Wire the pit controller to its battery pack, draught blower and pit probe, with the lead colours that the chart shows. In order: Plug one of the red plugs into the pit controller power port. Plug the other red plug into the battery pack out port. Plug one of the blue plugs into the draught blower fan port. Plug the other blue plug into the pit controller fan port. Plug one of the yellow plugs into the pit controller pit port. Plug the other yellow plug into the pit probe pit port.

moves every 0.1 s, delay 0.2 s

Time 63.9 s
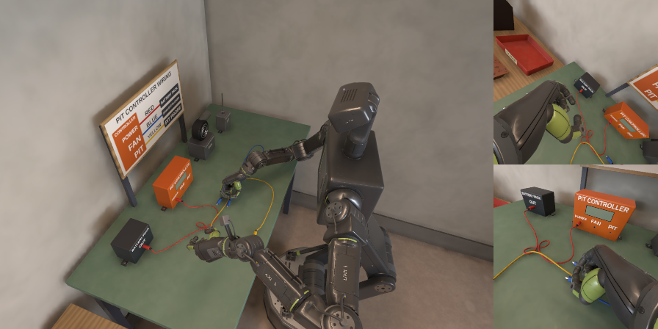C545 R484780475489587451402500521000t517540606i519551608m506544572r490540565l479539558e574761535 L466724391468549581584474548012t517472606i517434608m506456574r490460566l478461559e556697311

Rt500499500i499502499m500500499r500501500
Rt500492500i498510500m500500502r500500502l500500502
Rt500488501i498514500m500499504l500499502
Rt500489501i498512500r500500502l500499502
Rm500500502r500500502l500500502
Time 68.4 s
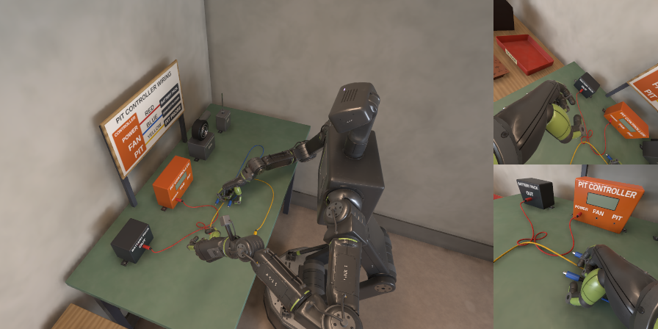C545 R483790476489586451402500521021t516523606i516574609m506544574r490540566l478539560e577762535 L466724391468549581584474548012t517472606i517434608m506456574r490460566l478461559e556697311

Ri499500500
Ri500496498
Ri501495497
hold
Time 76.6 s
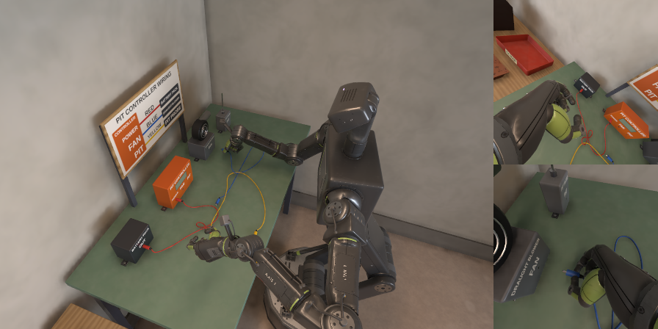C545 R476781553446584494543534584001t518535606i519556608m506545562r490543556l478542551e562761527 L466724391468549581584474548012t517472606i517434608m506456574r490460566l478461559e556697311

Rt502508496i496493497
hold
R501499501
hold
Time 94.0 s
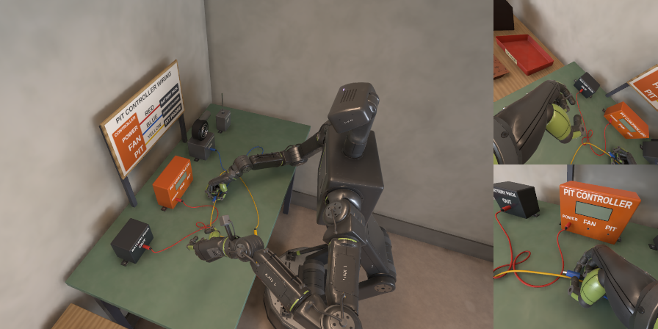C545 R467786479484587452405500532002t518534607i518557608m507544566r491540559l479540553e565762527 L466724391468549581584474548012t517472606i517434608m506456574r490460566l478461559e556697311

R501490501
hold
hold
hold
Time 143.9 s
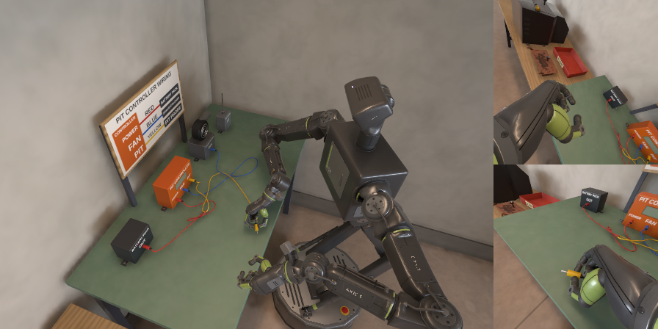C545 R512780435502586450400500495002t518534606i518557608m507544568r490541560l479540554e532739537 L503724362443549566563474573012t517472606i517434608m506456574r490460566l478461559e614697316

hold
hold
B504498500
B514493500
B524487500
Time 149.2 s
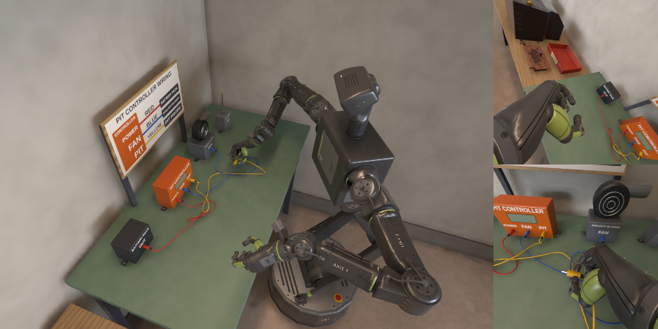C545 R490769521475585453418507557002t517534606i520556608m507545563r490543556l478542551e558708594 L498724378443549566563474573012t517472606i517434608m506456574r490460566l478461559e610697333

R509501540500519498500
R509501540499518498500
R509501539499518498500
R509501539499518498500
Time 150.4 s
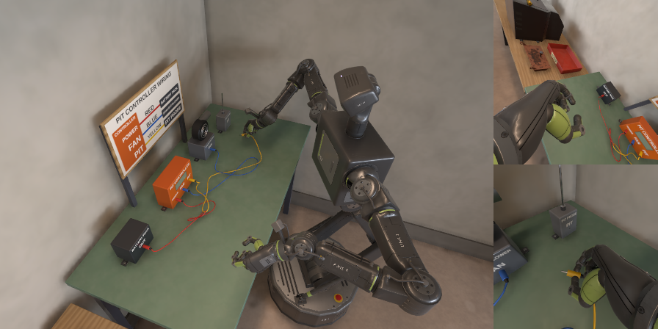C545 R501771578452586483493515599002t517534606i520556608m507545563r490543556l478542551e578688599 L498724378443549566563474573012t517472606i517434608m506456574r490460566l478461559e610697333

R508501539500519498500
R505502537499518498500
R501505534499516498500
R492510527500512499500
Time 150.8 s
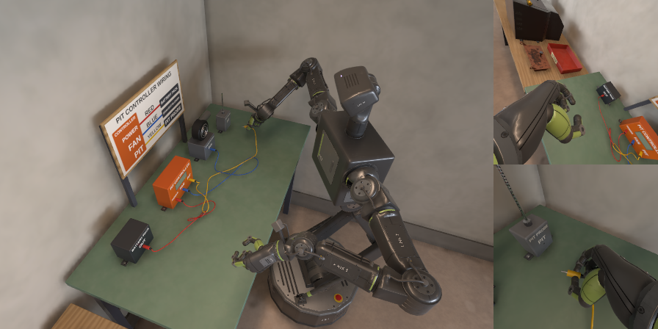C545 R505771596451587496521516596002t517534606i520556608m507545563r490543556l478542551e581686599 L498724378443549566563474573012t517472606i517434608m506456574r490460566l478461559e610697333

R484515520500509499500
R480518513500506499500
R479518509500503500500
R483514505500502500500t502508496
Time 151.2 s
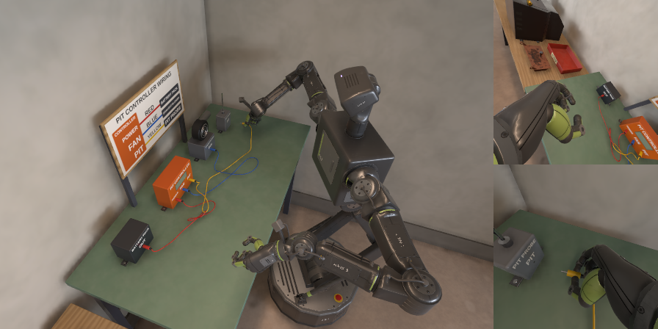C545 R501777607453588503538517591002t517534606i520556608m507545563r490543556l478542551e577690599 L498724378443549566563474573012t517472606i517434608m506456574r490460566l478461559e610697333

R489509503t503510495i501491495
R495503501t502509496i500492496m500500499l500500499
Rt501508496
hold
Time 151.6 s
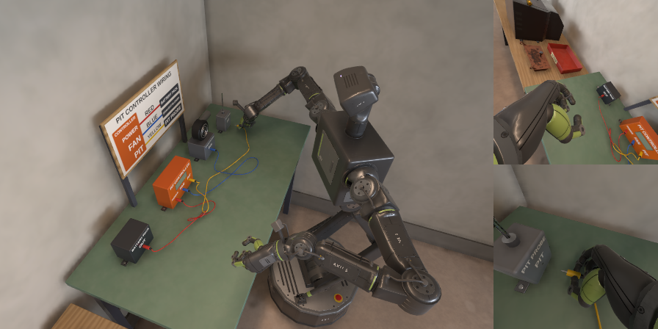C545 R494783610453588504540517590002t519534606i520556608m507545563r490543556l478542551e570697598 L498724378443549566563474573012t517472606i517434608m506456574r490460566l478461559e610697333

hold
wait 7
R495498502501499501500
R490497504501498502500
R490498504500498501500
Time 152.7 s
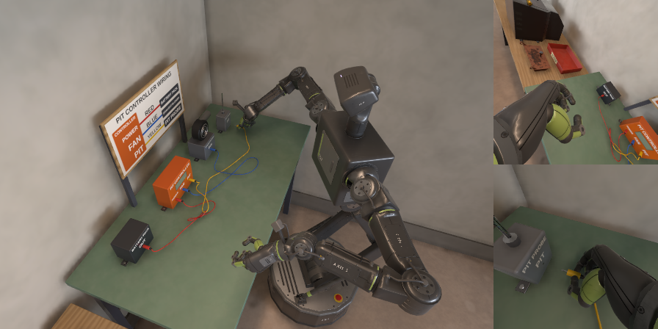C545 R494783610453588504540517590002t519534606i519556608m507545562r490543556l478542550e569698598 L498724378443549566563474573012t517472606i517434608m506456574r490460566l478461559e610697333

R493498503500498501500
hold
hold
hold
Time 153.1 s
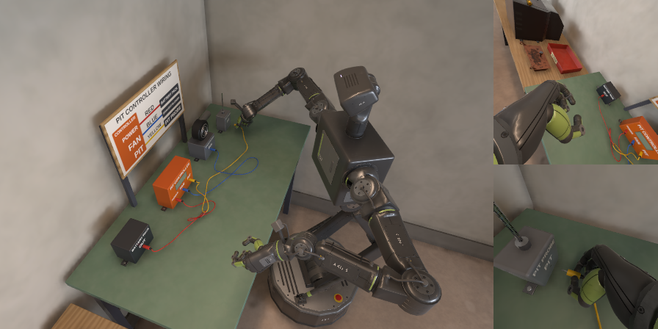C545 R490782611451587504538517591002t519534606i519556608m507545562r490543556l478542550e568699597 L498724378443549566563474573012t517472606i517434608m506456574r490460566l478461559e610697333

R500499500
R500499500
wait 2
R495499502
R490499504500500499500
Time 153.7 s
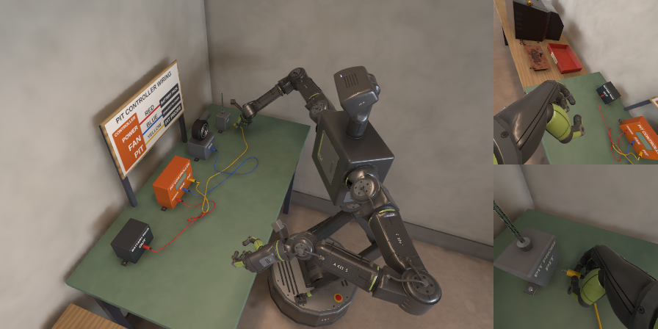C545 R490782612451587503537517591002t519534606i519556608m507545562r490543556l478542550e568699597 L498724378443549566563474573012t517472606i517434608m506456574r490460566l478461559e610697333

R490499504
R491498503
R492498503
R493499503
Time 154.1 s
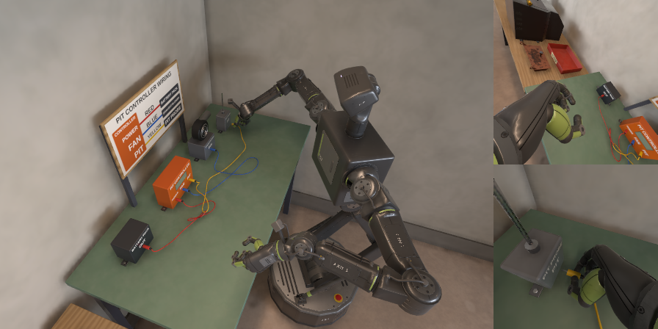C545 R486782613452587503537517591002t519534606i519556608m507545562r490543556l478542550e566700597 L498724378443549566563474573012t517472606i517434608m506456574r490460566l478461559e610697333

R494499502
R494498502
Rt501509496i502490495
Rt501511495i502489494
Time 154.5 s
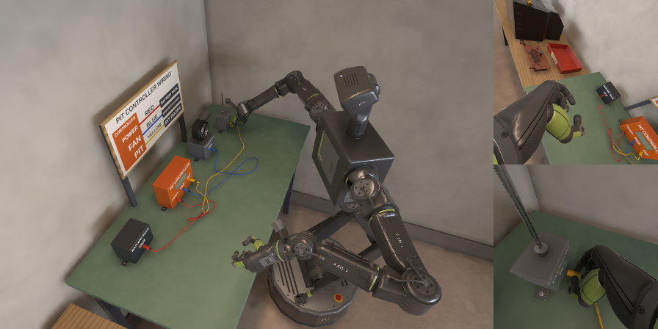C545 R483782614452588503537517591001t518534606i518556608m507545562r490543556l478542550e564702596 L498724378443549566563474573012t517472606i517434608m506456574r490460566l478461559e610697333

R498499500t502513494i503487493
Rt502514493i503486492
Rt502516491i503485490
Ri503484490
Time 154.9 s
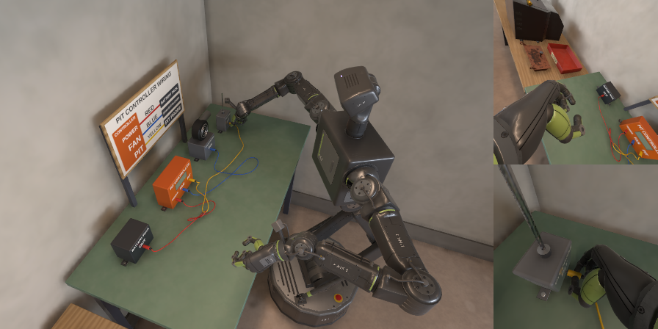C545 R483782615452588503537517591001t517535606i519556608m507545562r490543556l478542550e563703596 L498724378443549566563474573012t517472606i517434608m506456574r490460566l478461559e609697333

hold
Ri503484490
R498499500t503519488i504482487m500500501
R496499500t504523485i505479484
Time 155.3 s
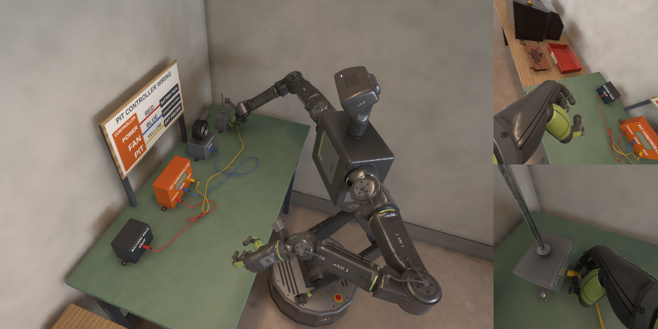C545 R483782615452588504538517591001t517535606i519556608m507545562r490543556l478542550e563703596 L498724378443549566563474573012t517472606i517434608m506456574r490460566l478461559e610697333

R493499501i505478484
R491498501t504524484i505477483
R490498501t504524485
R489498502
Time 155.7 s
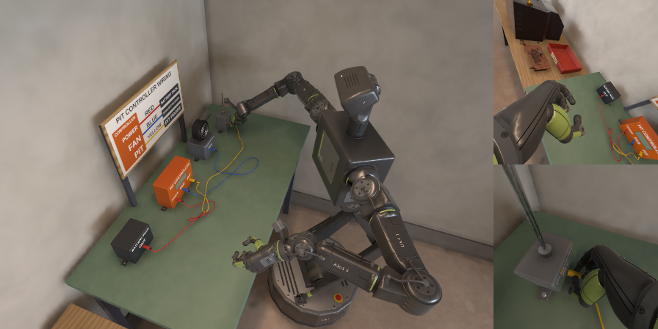C545 R482782615452588504538517591001t517535606i519556608m507545563r490543556l478542550e563703596 L498724378443549566563474573012t517472606i517434608m506456574r490460566l478461559e610697333

R489498501
hold
hold
hold
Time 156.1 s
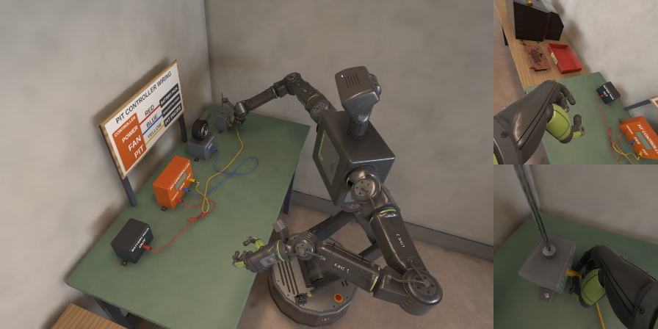C545 R481782615452588504538517591000t516536606i519556608m507545563r490543556l478542550e562704595 L498724378443549566563475573012t517472606i517434608m506456574r490460566l478461559e609697333

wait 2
R493499501t503513493i503487492
R495499500t501500500i500499500
R498499500t500498500i500502500
R502499499t500495501i499504500
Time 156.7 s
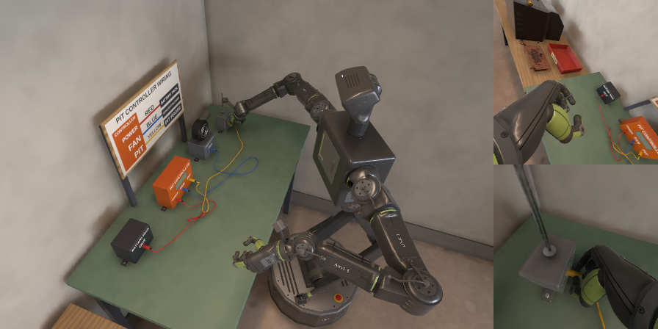C545 R481782615452588504538517591000t516535606i518557608m507545563r490543556l478542550e562704595 L499724378443549566563475573012t517472606i517434608m506456574r490460566l478461559e609697333

R507499497500499501500t500496501
R510498495501499502500t500498500
R511497494501499503500t500501499
R510498495501500503500
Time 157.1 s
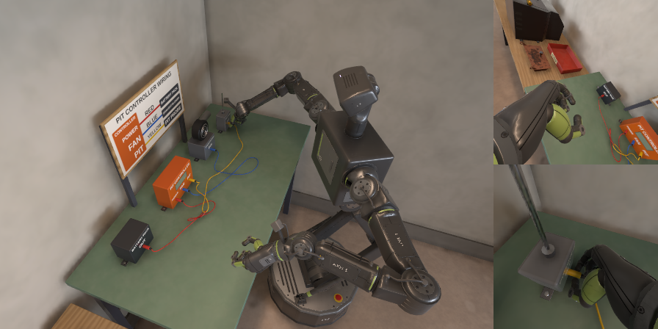C545 R482782614451587503537517591007t515531606i518561608m507545563r490543556l478542550e563703596 L498724378443549566563474573012t517472606i517434608m506456574r490460566l478461559e610697333

R506498497
Rt501500500i500501499m500499504r500499502l500499501
Rt501500501m500498507r500500504l501498505
Rt502500501i500501500m500498507r500499504l501497505
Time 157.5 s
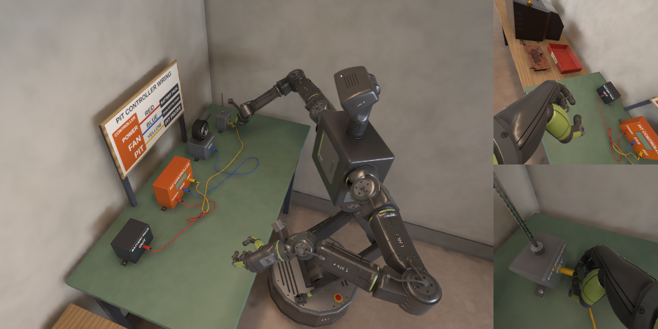C545 R485781613448585505536517592006t515532605i518561608m507545563r490543556l478542550e566701597 L498724378443549566563474573012t517472606i517434608m506456574r490460566l478461559e610697333

Rm500500506r500497505l501499505
Rm500501504r500497504l500500503
Rr500499505l500501503
Rl500500502
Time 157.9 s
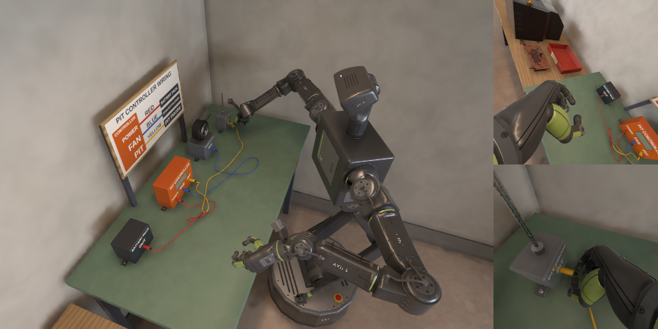C545 R485781613448585505536517592006t517532606i518562608m507543571r490541561l478539556e566700597 L498724378443549566563474573012t517472606i517434608m506456574r490460566l478461559e610697333

R501498499t499494500i499506500m499500501
R505492498t499489502i499510500
R510483496m500500501l501499501
R516476495t500495500
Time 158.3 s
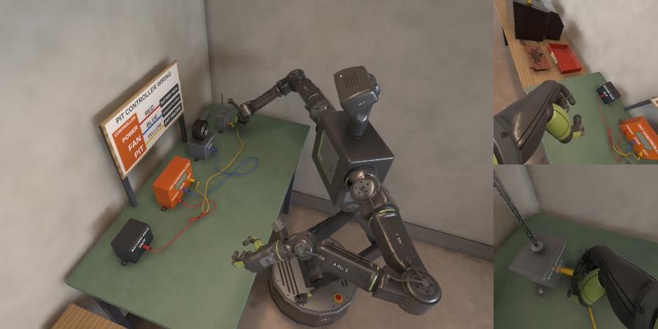C545 R485781613448585504536517592011t517529607i517566608m506544574r490540566l478540559e566700597 L498724378443549566563474573012t517472606i517434608m506456574r490460566l478461559e610697333

R520471493t500499498
R523469491
R526470490
R530472489
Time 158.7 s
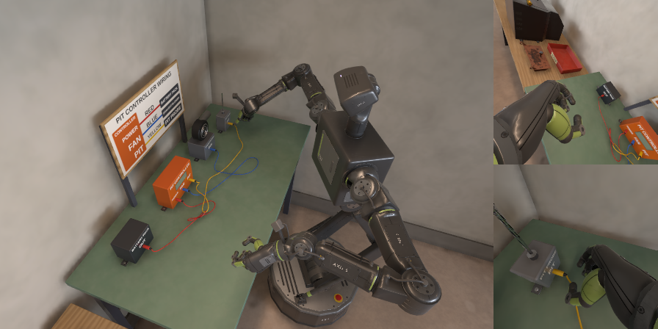C545 R492770610448585505536517592021t517522607i517572608m506544574r490540566l479539560e573694598 L498724378443549566563474573012t517472606i517434608m506456574r490460566l478461559e610697333

R533473487e531479498
R535474487
R535475487
R532477488
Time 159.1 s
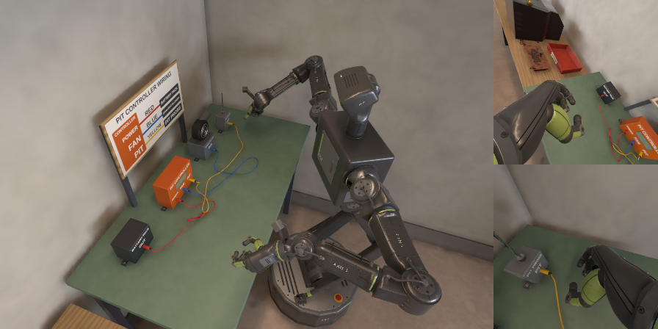C545 R505758605448585505536517592021t517522606i517572608m506544574r490540566l479539560e585683598 L498724378443549566563474573012t517472606i517434608m506456574r490460566l478461559e610697333

R528479489
R522483491
R516488493
R508494497
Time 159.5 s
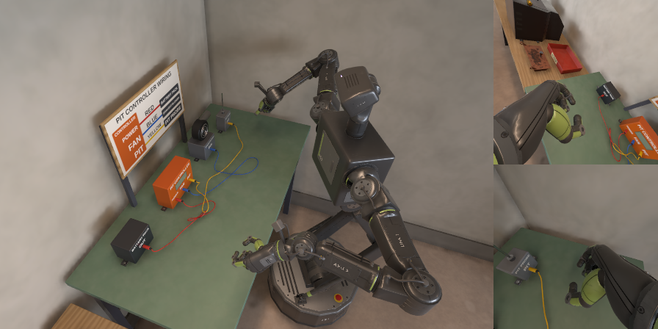C545 R518749600448585505536517592021t517522606i517572608m506544574r490540566l479539560e599674595 L498724378443549566563474573012t517472606i517434608m506456574r490460566l478461559e610697333

R502498499
hold
hold
hold
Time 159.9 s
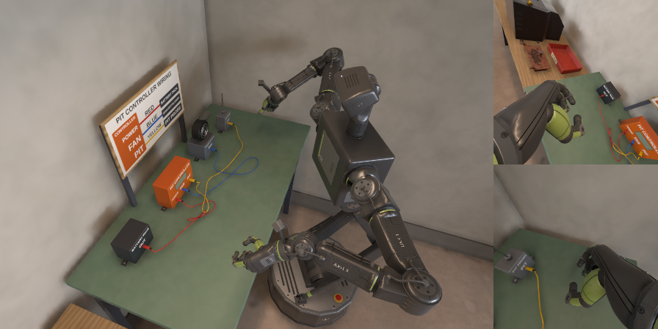C545 R522746598448585505536517592021t517522606i517572608m506544574r490540566l479539560e604671593 L498724378443549566563474573012t517472606i517434608m506456574r490460566l478461559e610697333

hold
hold
hold
hold
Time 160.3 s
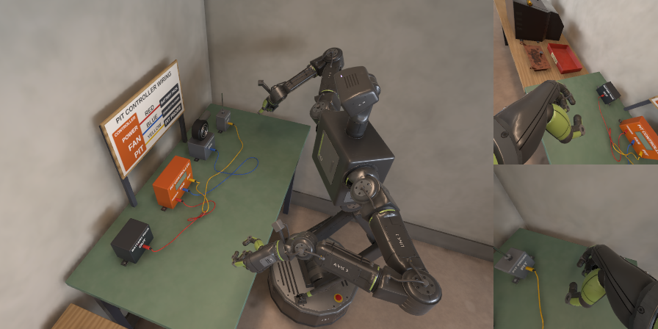C545 R522746598448585505536517592021t517522606i517572608m506544574r490540566l479539560e604671593 L498724378443549566563474573012t517472606i517434608m506456574r490460566l478461559e610697333

hold
R500500500
hold
hold
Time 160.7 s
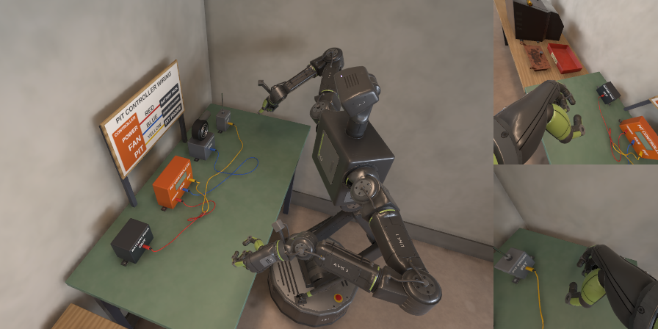C545 R522746598448585505536517592021t517522606i517572608m506544574r490540566l479539560e604671593 L498724378443549566563474573012t517472606i517434608m506456574r490460566l478461559e610697333

done
